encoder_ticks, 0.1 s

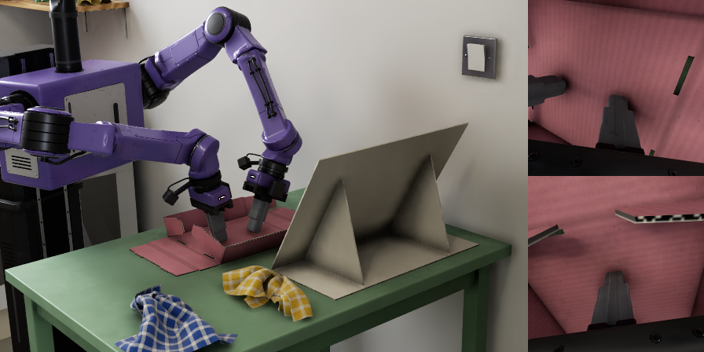R joints 99 25 71 100 -65 -73 22, 474 -4 17, 7 19 -98, -95 32 -1, 0. L joints 128 9 20 92 19 -51 -3, 503 87 16, -13 -40 -91, 30 86 -42, 0. Torso joints 661. Base. Camera 1570 -1428 685, -54 79 -28, 83 56 -3
3176,2332,2854,3191,1313,1219,2300,0,3502,2151,2274,3099,2258,1473,2012,0,661,0,0,2048

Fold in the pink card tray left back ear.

3158,2327,2849,3177,1300,1233,2289,0,3520,2122,2262,3078,2261,1433,2054,0,660,0,0,2048
